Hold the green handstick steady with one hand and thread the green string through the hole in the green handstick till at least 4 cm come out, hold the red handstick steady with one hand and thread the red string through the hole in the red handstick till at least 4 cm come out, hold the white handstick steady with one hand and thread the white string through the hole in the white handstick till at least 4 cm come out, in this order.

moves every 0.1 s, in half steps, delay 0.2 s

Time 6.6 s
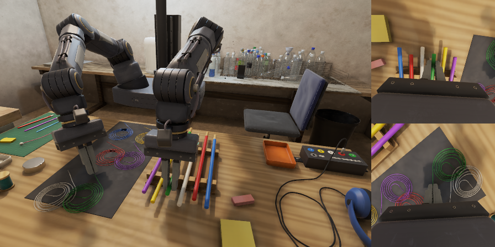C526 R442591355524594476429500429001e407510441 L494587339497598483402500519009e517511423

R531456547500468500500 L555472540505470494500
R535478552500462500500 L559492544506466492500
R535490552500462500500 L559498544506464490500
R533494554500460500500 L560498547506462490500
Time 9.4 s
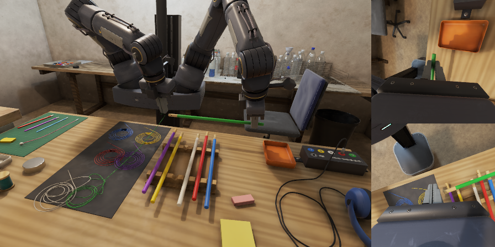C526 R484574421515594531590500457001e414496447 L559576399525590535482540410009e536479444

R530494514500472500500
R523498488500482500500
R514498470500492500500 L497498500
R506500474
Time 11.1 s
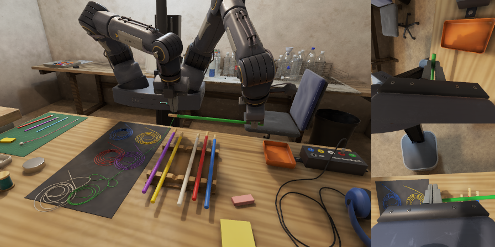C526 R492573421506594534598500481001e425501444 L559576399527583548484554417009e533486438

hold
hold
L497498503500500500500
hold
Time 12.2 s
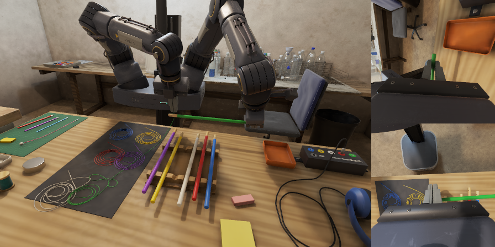C526 R492573421506594534598500481001e425501444 L559576400529578556485561422009e532490434

hold
hold
hold
hold
hold
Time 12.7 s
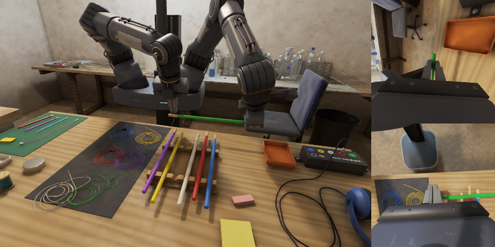C526 R492574420506594534598500481001e425502444 L559576400529578556485561422009e532490434

hold
R499498502
R498498499
R497498495
R498498493
R498498496
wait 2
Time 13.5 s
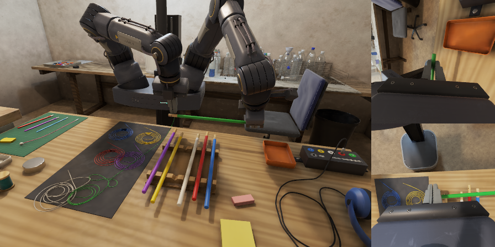C526 R492574418506594534598500481001e426502444 L559576400529578556485561422009e532490434

hold
hold
R497500497
R496500492
R495498491
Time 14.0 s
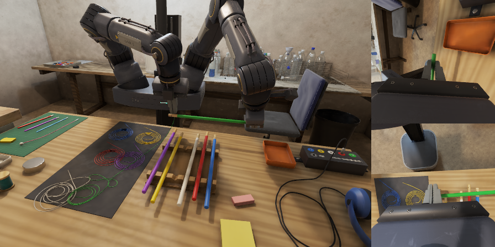C526 R492574418506594534598500481001e426503444 L559576400529578556485561422009e532490434

R495498491
R497498495
hold
hold
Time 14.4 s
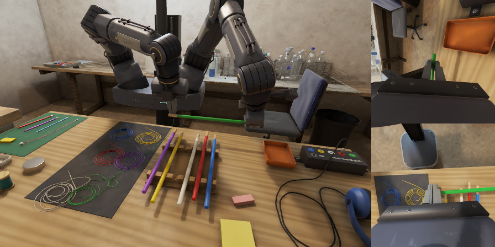C526 R491574416506594534598500481001e426503444 L559576400529578556485561422009e532490434

hold
R497498503500500500508
hold
hold
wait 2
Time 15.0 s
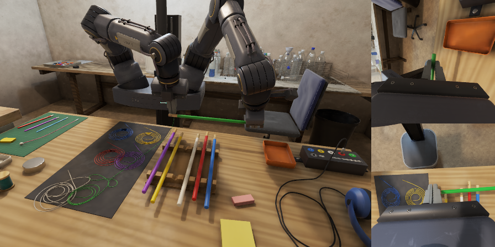C526 R491573416506594534598500481006e427504443 L559576400529578556485561422009e532490434

hold
R498494496494498501500
R496482486487498503500
R494480482478500505500
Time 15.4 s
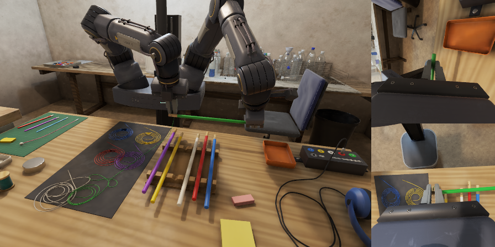C526 R491573415506594534598500481008e427504443 L559576400529578556485561422009e532490434

R492488478466500506500
R494500479464500506500
R495504478462500508500
R494514482471500507500
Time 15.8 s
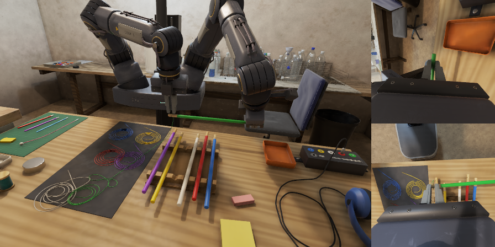C526 R490571411503599516598500482008e426498446 L559576400529578556485561422009e532490434

R496522492485500503500
R496522499
hold
hold
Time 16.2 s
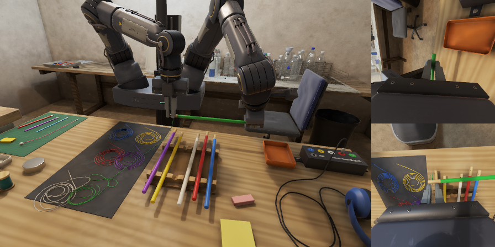C526 R490575408499600500598501481008e427493449 L559576400529578556485561422009e532490434

hold
R500498503498500499497
hold
hold
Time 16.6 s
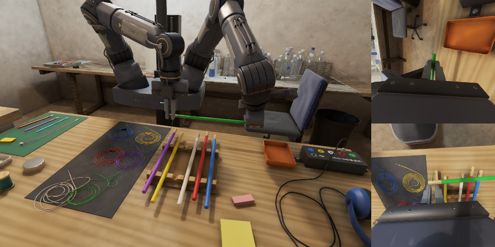C526 R489575408499600500598500481008e426494448 L559576400529578556485561422009e532490434

hold
hold
R497498503500500500497
hold
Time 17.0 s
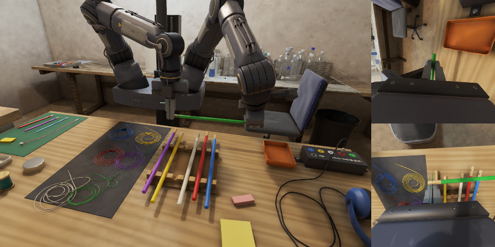C526 R490575408500600499598500481001e426494449 L559576400529578556485561422009e532490434

hold
R497498495
R495498481
R491498464
R487500450
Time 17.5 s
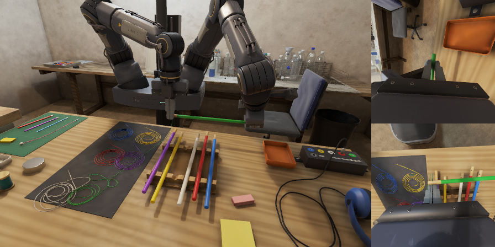C526 R489575407500600499598500481000e426494448 L559576400529578556485561422009e532490434

R486498442
R486498442
R488498446
R490498455
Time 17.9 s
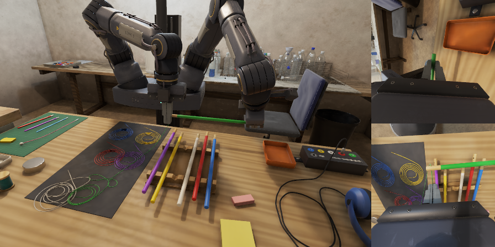C526 R487575397500600500598500481000e428499446 L559576400529578556485561422009e532490434

R493498471
R496498489
hold
hold
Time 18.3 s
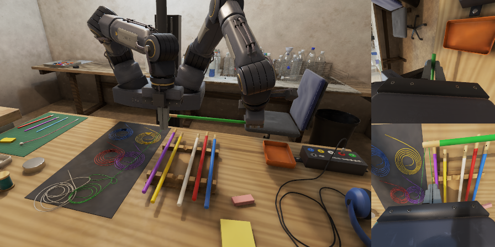C526 R486575388500600500598500481000e432505444 L559576400529578556485561422009e532490434

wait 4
R499498502500500500510
R499498502500500500509
hold
hold
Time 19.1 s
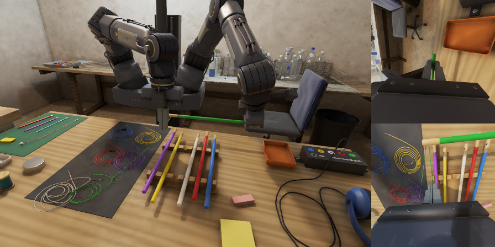C526 R486575387500600499598500481000e432505444 L559576400529578556485561422009e532490434

hold
R497498503
R496486505 L493498496499504502500
R495466503500504500500 L482498487496512505500
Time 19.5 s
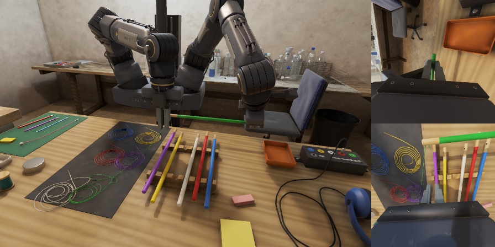C526 R486575387500600499598500481008e432505444 L559576400529578556485561422009e532490434

R486460504500514500500 L471500476494522508500
R474472507500526500500 L462502468493528512500
R467488509500534500500 L455502460491534514500
R467496509500536500500 L454502459491536514500
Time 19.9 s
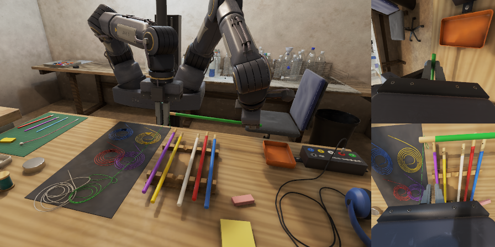C526 R485570387500600499597500477008e432502445 L556576397531580551477559422009e531489435

R467502509500538500500 L452502457490536515500
R467504509500538500500 L452502457490534515500
R470504508500538500500e472492503 L451500459488534514500
R470504508500538500500 L450500461490534512500
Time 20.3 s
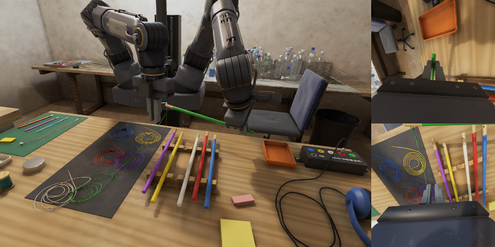C526 R478569388499600499589500454008e426498446 L547577388533586538453551428009e528488435

R470504508500538500500 L448500459491536514500
R470504508500536500500 L448500459490536515500
R471504507498536499500 L450500461490534515500
R471502507498538499500 L445498462490534515500
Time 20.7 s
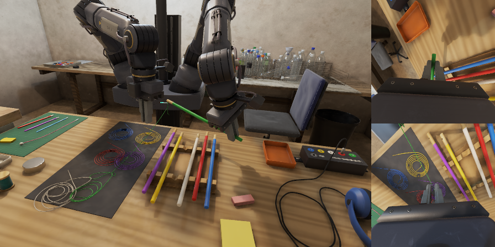C526 R472570390499600500572500431008e420495447 L537577378533592524431540440009e525488435

R470502508500538500500 L441498461490536515500
R471504510501538498500 L441498461488536514500
R472504508501538498500 L441498461490534512500
R471504507500536500500 L440496463491534514500
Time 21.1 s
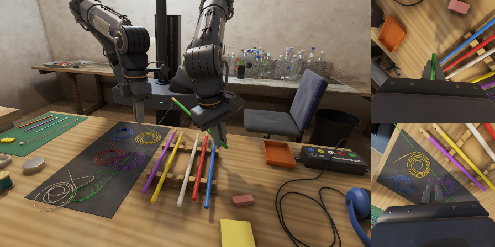C526 R466571391500600499551500414008e416492449 L526577370527596510414528457009e524488434

R472504508500536500500 L439496464491534514500
R472504508500538500500 L436494465490536515500
R472502508500538500500 L434494466490536515500
R471502507500536500500 L433494465490534515500
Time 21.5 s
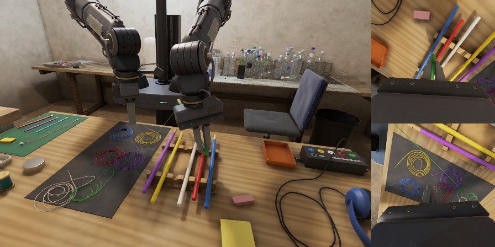C526 R460573392500600500526500403008e413490450 L513577361518598497404517479009e523489433

R471504507500536500500 L430496462490534515500
R471504507500538500500 L431498461491534514500
R471506510500538500500 L449510452491530511500
R471504507500538500500 L476532441494520508500
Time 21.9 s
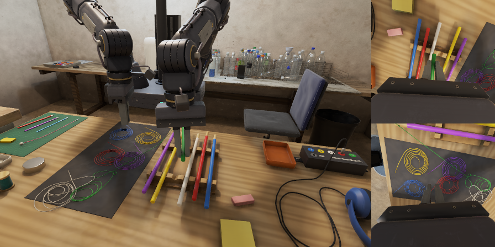C526 R454574393500600500499500400008e410487452 L499576353506599488400506503009e521493431

R471504507500536500500 L499548445496510505500
R471506507500536500500 L508554462
R468508510500538500500 L507548482
R467510509498538499500 L504538495499500502500
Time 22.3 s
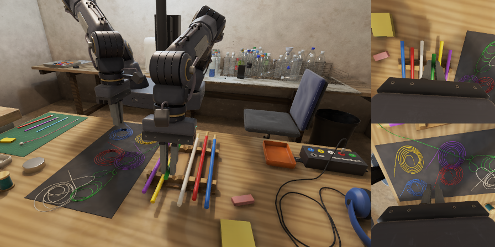C526 R449575394500600500472500404008e408485454 L493582342497599483402501519009e518505425

R468520510501534498500 L502524501
R474534507501528498500 L500510503
R479546506500520500500
R491550505
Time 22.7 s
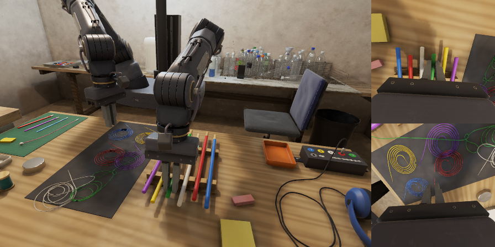C526 R442578395501600500448500415008e406483456 L494591339496598483402500520009e517512422

R497538503
R502518501
hold
R500498503
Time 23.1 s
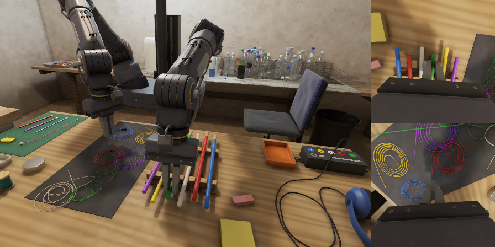C526 R439587396501600500440500420008e406486454 L494591339496598483402500520009e517512422

hold
hold
hold
hold
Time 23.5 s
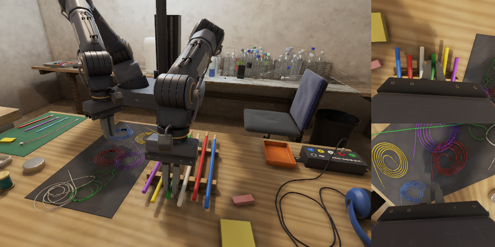C526 R440588396501600500440500420008e406487453 L494591339496598483402500520009e517512422

hold
hold
hold
hold
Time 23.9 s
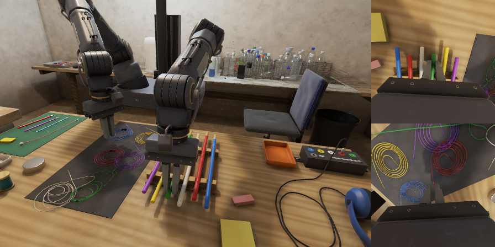C526 R440588396501600500440500420008e406486453 L494591339496598483402500520009e517512422

hold
hold
R500506500e495510493 L499498504500500500509
R500512500e495514491 L499494504
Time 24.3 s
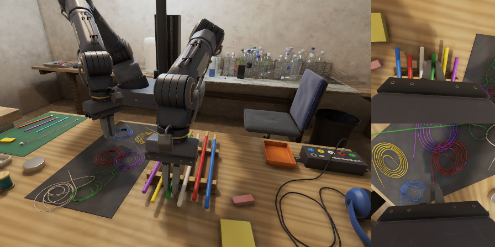C526 R440588396501600500440500420008e406486453 L494591339496598483402500520009e517512422

R500514500 L499476502
R502512501 L503456503
R502514501 L520450501
R502514501 L540462502
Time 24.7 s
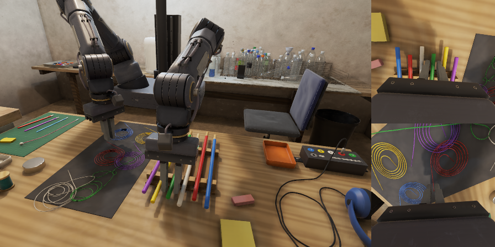C526 R440590396501600500440500420008e405488452 L494590339496598483402500519018e517511422

R500514500 L560480500
R499512502 L565500500e537508499
R499510502 L550524500e529520496
R500506503 L528540500e515528492
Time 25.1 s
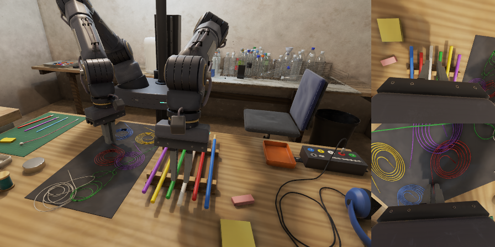C526 R440593395501600500440500420008e406490451 L501582339496598483402500520018e521507424

R499504502 L509542502e502526491
R499504502 L502532501e498522493
L497520503e497516495
Le498512496
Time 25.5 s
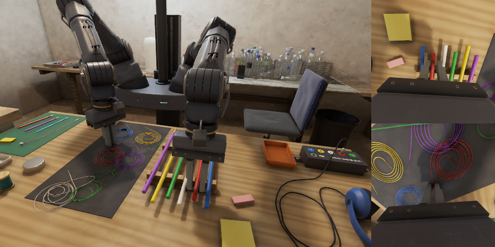C526 R440595395501600500440500420008e406491450 L509589338496598483402500520018e526511423

L499498502
hold
R500502503498498499497 L500498503500500500494
hold
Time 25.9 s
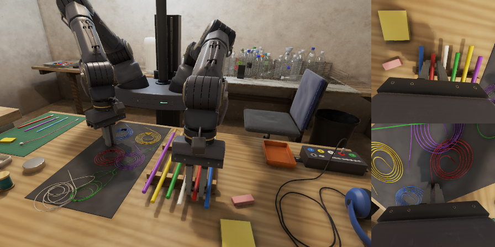C526 R440595395500600500440500420008e406491450 L509592338496598483402500519018e526512423

hold
hold
L500496503498500499495
R497502503500500500497 L500496503498500499496
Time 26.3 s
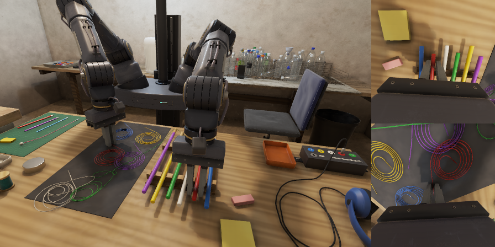C526 R440595395501600499441500419005e406491450 L509592338496598483402500520012e526512423

L499498502500500500497
hold
R499498502 L499494502
R499482502 L500470503
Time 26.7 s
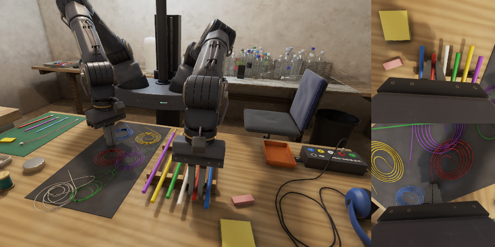C526 R440595395501600499441500419001e406491450 L509592338496598483402500519009e526512423

R500460503 L502446507501498498497
R508436509500492500500 L517434520502488494500
R516430516500484500500 L534442534505478491500
R525442520500472500500 L548462545509470489500
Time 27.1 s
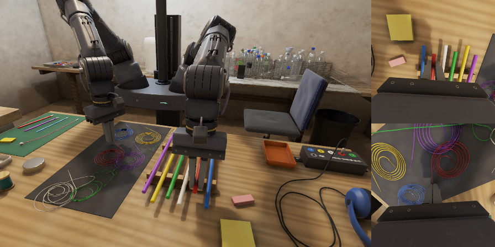C526 R440590395501600499441500419001e405489452 L509585339497599483402500518009e526509424

R530464523500464500500 L554486550510466488500
R534484525500462500500 L554500550510462488500
R532492527500462500500 L551502551509462486500
R531494526500462500500 L550500552509464486500
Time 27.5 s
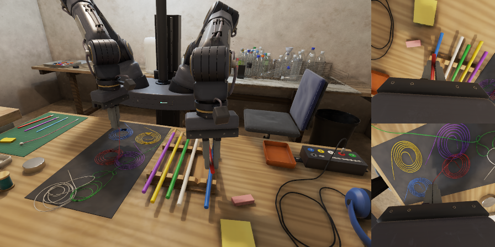C526 R446580399501600500460500408001e405483456 L519579348508599489400508496009e528500428

R531494526500462500500 L549498554510464488500
R529494524500462500500 L546498554510464488500
R529494524500462500500 L545500556512464486500
R528496523500462500500 L542498553509464486500
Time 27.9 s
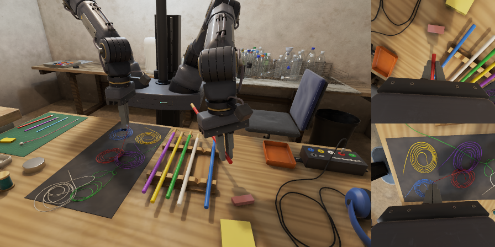C526 R452579404501600500486500401001e406482457 L530579358519598500406518471009e529494431

R528496523500462500500 L540496555509464486500
R528496523500462500500 L538496555510464488500
R528496523500462500500 L538496555510464488500
R528496523500462500500 L538496558510464488500
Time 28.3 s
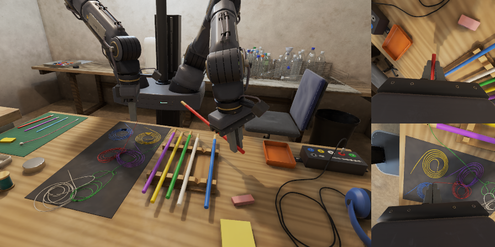C526 R458578409501600500514500401000e408482457 L539579369526596512419529449009e530491433

R528494523500462500500 L535496558512464486500
R526494522500462500500 L534494557512464486500e509498502
R528496523500460500500 L534494557509464486500e513498503
R526496522500462500500 L532492555509464486500
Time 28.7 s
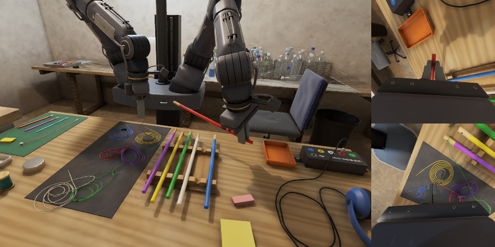C526 R464577413500600500541500409000e409482456 L547579380530592527438540433009e530489435

R528496523500462500500 L531494560510464488500
R526494522500462500500 L529492558510464488500
R529496524501462498500 L529494558510464488500
R528496523501462498500 L523492553507466488500
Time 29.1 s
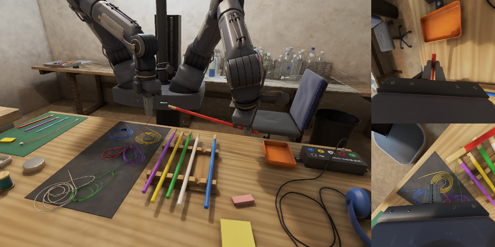C526 R470577417500600501564500423000e411483456 L553578392529587540461550423009e533488436

R526496525498462499500 L520494548507470488500
R526494525498462499500 L515494538506476492500
R531494526500462500500 L514496533505480494500
R531496526500462500500 L509496520
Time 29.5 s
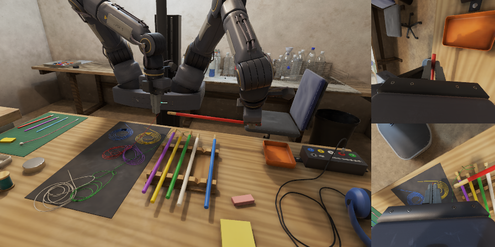C526 R476576422500600500583500444000e413484455 L558577402526582552484556419009e534486437

R531496526500462500500 L501498508501496498500
R530494523500462500500
R534494518500464500500
R533496504500470500500
